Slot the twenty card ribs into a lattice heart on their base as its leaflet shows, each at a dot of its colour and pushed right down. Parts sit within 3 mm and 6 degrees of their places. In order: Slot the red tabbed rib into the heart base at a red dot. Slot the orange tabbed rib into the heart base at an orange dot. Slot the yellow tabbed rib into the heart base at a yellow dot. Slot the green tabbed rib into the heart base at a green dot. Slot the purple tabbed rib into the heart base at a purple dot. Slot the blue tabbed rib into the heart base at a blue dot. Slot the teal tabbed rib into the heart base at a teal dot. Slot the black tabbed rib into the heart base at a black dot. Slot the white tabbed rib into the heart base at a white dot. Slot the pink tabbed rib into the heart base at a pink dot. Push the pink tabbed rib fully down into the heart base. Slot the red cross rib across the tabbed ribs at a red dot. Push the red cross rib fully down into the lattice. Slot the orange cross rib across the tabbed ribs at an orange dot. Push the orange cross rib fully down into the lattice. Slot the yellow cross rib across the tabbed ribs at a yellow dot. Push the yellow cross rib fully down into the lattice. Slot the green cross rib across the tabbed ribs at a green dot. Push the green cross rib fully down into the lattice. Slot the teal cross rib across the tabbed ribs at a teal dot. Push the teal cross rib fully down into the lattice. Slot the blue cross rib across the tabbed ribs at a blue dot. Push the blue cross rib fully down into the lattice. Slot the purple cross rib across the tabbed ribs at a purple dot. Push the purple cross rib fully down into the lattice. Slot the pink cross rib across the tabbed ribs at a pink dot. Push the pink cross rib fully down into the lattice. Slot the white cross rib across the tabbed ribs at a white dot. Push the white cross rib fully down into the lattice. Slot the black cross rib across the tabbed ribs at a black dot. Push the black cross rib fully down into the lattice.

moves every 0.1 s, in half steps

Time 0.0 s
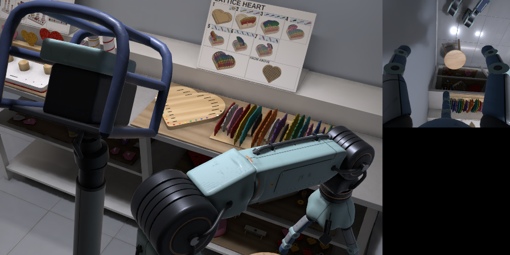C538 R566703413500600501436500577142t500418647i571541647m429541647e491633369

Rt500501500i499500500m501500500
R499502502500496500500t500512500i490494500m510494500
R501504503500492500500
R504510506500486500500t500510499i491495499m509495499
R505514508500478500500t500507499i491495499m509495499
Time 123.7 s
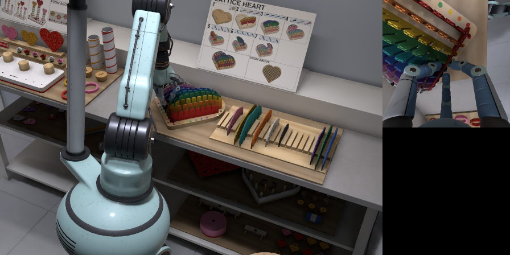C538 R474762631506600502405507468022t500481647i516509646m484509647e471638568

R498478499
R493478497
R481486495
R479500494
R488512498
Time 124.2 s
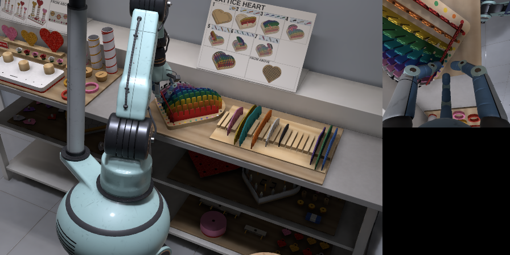C538 R471758630506600502405507468022t500481646i516509646m484509647e470635566

R496518499
R500520500
R500518500
R500512500
hold
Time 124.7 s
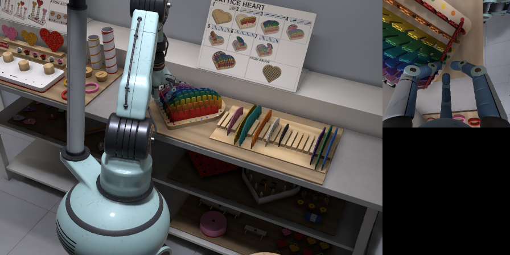C538 R470762630506600502405507468022t500481646i516509646m484509647e470637568

hold
hold
hold
R500490500t500501500i499499500m502499499
R503472499t500504499i494497498m507496497
R515450495499504502500t500508497i489494495m512493495
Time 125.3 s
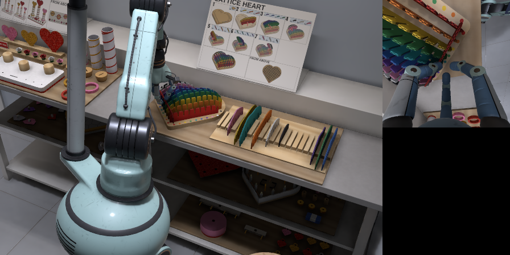C538 R470759629506600502405507468018t500483646i515508646m486508646e470636566

R532438489499508502500t500510495i487493493m513493493
R563458481500516500500t500499501i502501501m498501501
R588486475500522500500t500499501i500500501m499501501
R599500471498524499500t500495503i504503503m496503503
R599500469498524499500t500502499i497498499m503498499
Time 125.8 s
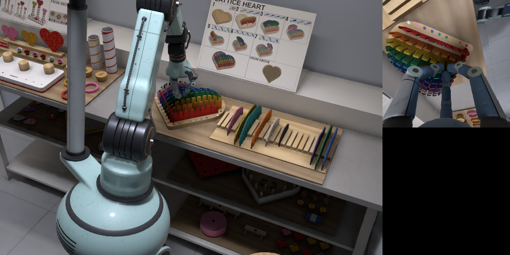C538 R489751624506600500402506483007t500487645i509505644m491505644e476632558

R601500470500524500500t500498502i504503503m495503503
R600500471500524500500
R599500471500524500500
R601500470501524498500
R601500470499524497500
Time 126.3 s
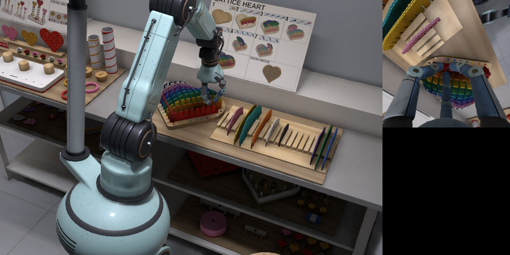C538 R519751615505600499400505509015t500485647i513508647m487508647e486633555

R601500470499524497500i501500500
R601502470500524500500
R601502470500524500500
R603500470501526498500
R599500471501524498500
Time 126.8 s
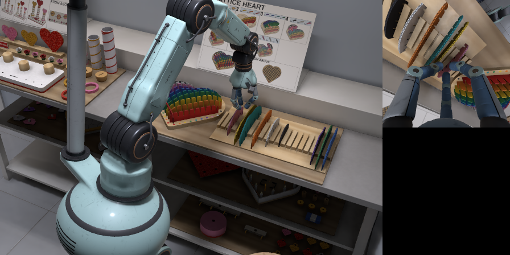C538 R545751608504600498405504530015t500485647i514508647m486508647e498638554

R592500472499522497500
R585504474498520499500
R556518482500514500500
R527528491
R507524498501502498500
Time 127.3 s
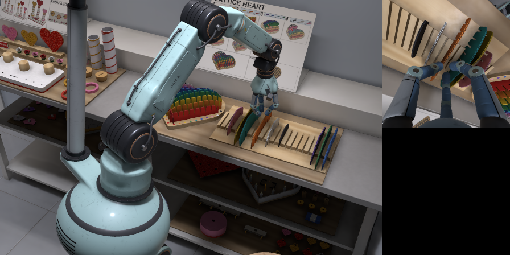C538 R563755602504600498410504544015t500485647i514508647m486508647e507644554

R502514501
R500506500
hold
hold
R500510500
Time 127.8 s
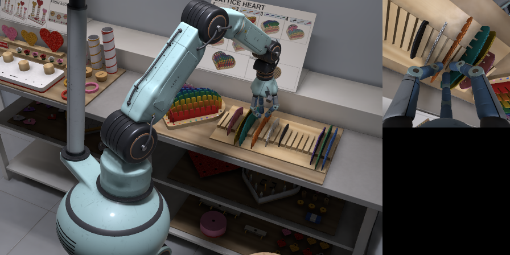C538 R563756602504600498410505544015t500485647i514508647m486508647e508645554

R500522500
R500532500499500497500
R500536500
R500532500
R501522498
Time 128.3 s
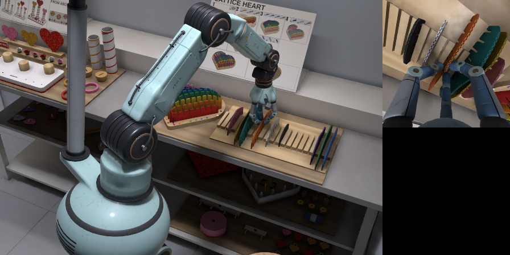C538 R563765602505600497410506544015t500485647i514508647m486508647e510649556

R501514498
R500510500
hold
hold
hold
Rt500506500i495497500m505497500
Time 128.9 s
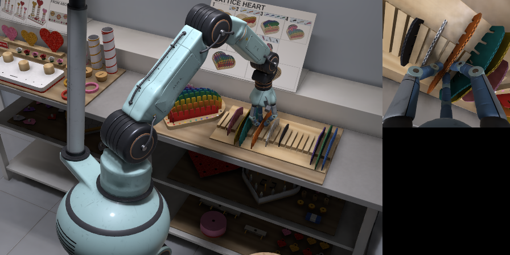C538 R563766602505600497410506544015t500485647i514508647m487508647e511650557

hold
Rt500506500i495497500m505497500
Rt500501499i494497499m501499499
Rt500500499i494496499
Rt500503499i498498499m502498499
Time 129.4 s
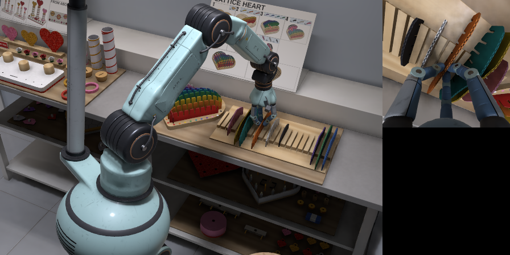C538 R563766602505600497410506544006t500488647i507505648m490506647e511650557

Rt500508497i495496496m508495497
Rt500513495i490493493m512493494
Rt500514493i487491491m514491491
Ri487491491
R500492500
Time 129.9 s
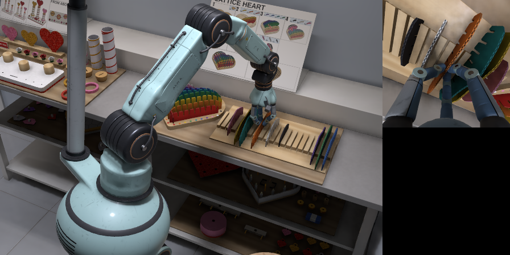C538 R563766602505600497410506544001t500490647i506505646m494505646e511650557

R500480500
R500460500
R500434500
R494418504500498500500
R482408508500496500500
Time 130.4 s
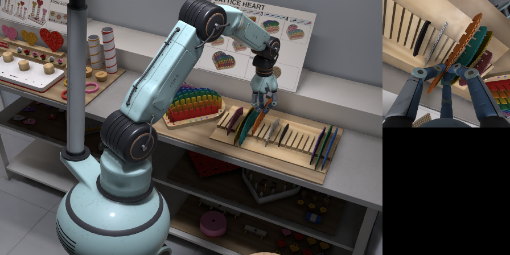C538 R562750603506600498410506543001t500490647i506505646m494505646e506643553

R457424518499490502500
R427458530499482502500
R411484539500476500500
R406496540500474500500
R402500540500474500500
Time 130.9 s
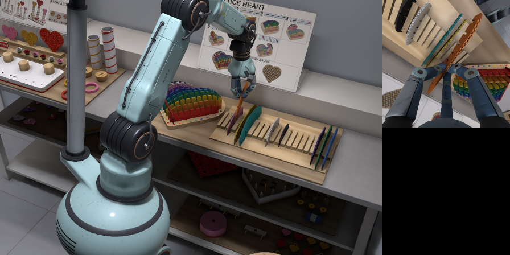C538 R541741611507600499403507525001t500490647i506505646m494505646e495635552

R402500540500474500500
R404500541500474500500
R404500541499474502500
R404500541499474502500
R404500541500476500500
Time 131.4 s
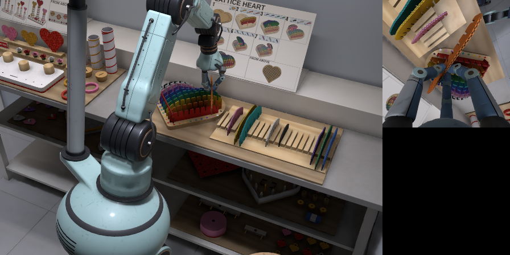C538 R514741622507600500400507500001t500490647i506505646m494505646e484632554

R404500541500476500500
R406500540500476500500
R406502540501476503500
R401502542501474503500
R411504539500476500500
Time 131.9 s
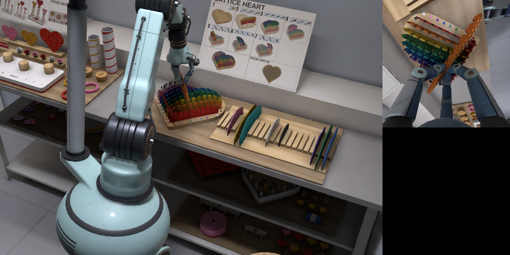C538 R487742633508600502403508477001t500491647i506505646m494505646e475632559

R419508534500478500500
R442518523502484501500
R474528512
R495528502
R502520501
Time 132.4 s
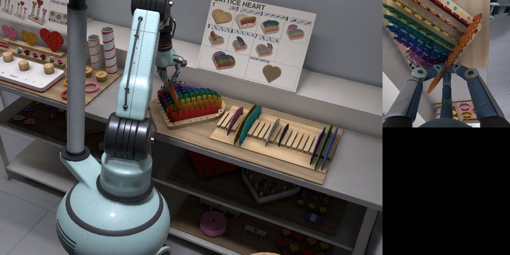C538 R477747638508600503406508468001t500490647i506505646m494505646e471635565

R503508499
hold
R500500500
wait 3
R500508500500498500500
R500518500
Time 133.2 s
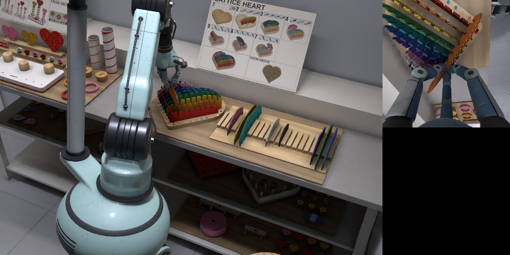C538 R477749638507600503406508468001t500490647i506505646m494505646e471635565

R500524500498498499500
R500528500
R499532502
R500534500
R500526500
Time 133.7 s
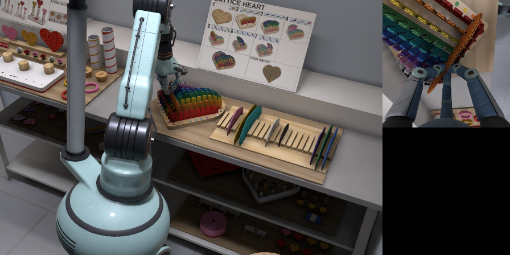C538 R477757638508600502406508467001t500490647i506505646m494505646e472639569

R500514500
R500506500
hold
R500500500
hold
hold
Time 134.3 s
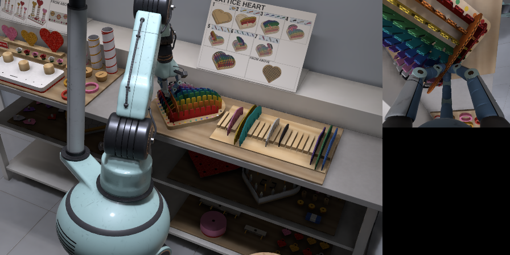C538 R478759638508600502406508467001t500490647i506505646m494505646e472640570

hold
Rt500506497i494495496m506496496
Rt500501500i499500500m501500500
Rt500498500i502501500m498501500
Rt500496500i504502500m496502500
Rt500491499i509504500m492504500
Rt500492499i509503500m492503500
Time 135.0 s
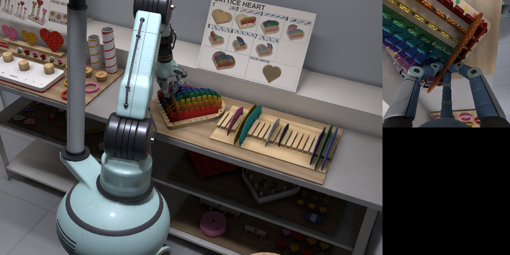C538 R477759638508600502406508467015t500483647i512508646m488509646e472640570

Rt500495499i508503500
Rt500499500i503501500
hold
R498500499499500502500t500501500
R498490499
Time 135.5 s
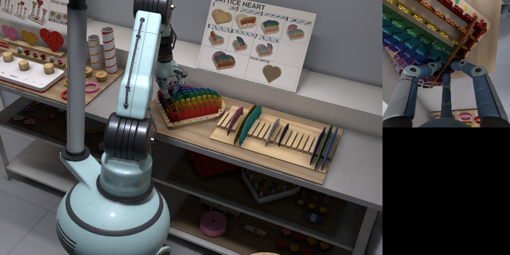C538 R477759638507600502406507467022t500481647i516510646m484510646e472640570

R498476499
R491474496
R479484494
R477500493
R487514495
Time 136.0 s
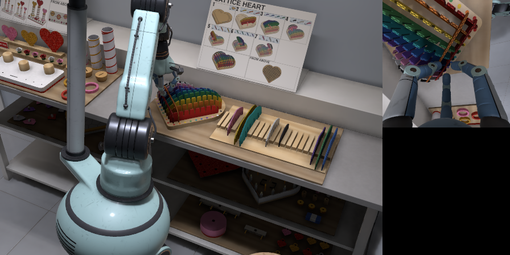C538 R473755636507600502406507467022t500481647i516510646m484510646e470637568

R496520499
R500520500
R502518501
R502512501
R500506500
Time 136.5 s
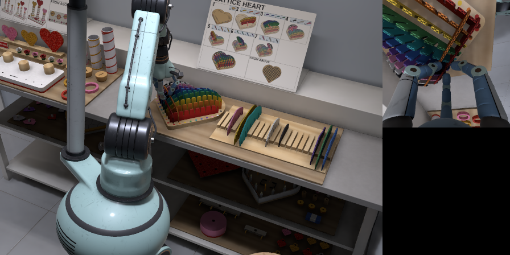C538 R474759636507600502406507467021t500482646i516510646m484510646e471639570

hold
hold
Rt500498501
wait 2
R500492500t500500501i499499499m501499499
R503476499t500504498i494496497m506496497
R521458495500506500500t500509496i489493495m510493495
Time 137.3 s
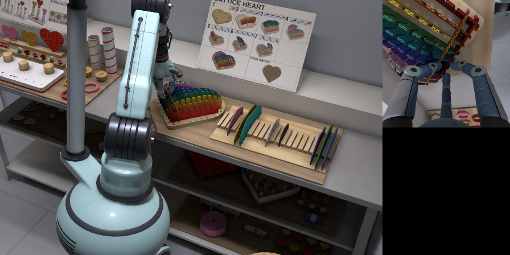C538 R474757636507600502406507467018t500482646i515509645m486509645e470638569

R544452486501514498500t500510495i488493494m512493494
R568470478501520498500t500497501i504502502m496502502
R587490473499526497500t500499502i502501502m498501502
R594500471500528496500t500495503i504503503m495503503
R597502470501528496500t500502499i496498499m503498499
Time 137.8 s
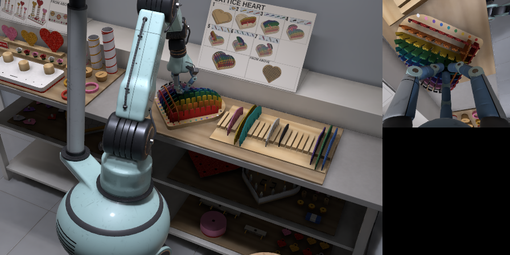C538 R493750631509600501401509486010t500486645i511506644m489506644e477634562

R595500469501528496500t500497501i504502502m496502502
R594498471500528496500t500502500i499499500m501499500
R594500471498528495500t500506498i494497497m506497497
R594500471500528496500t500509496i489494494m511494494
R596500472500530496500t500496502i504503503m496503503
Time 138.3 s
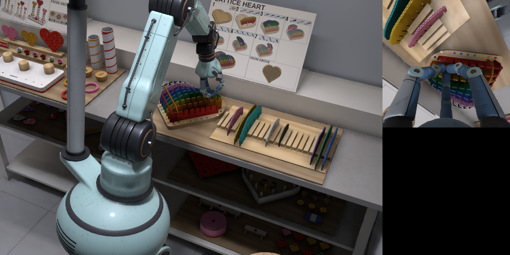C538 R520750623512599498402512513000t500491643i506504643m493503642e486635559

R597500470500530496500i507504504
R594500471498528495500
R592500471498526495500
R585506474500524496500
R570512479500522496500
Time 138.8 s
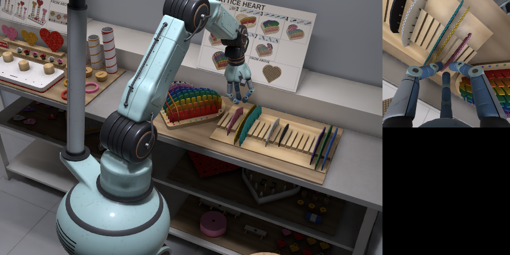C538 R545750615514599494409515538015t500484647i513508646m487508647e496640558

R540524489
R514530497499504497500
R500524500
R498512499
R500504500
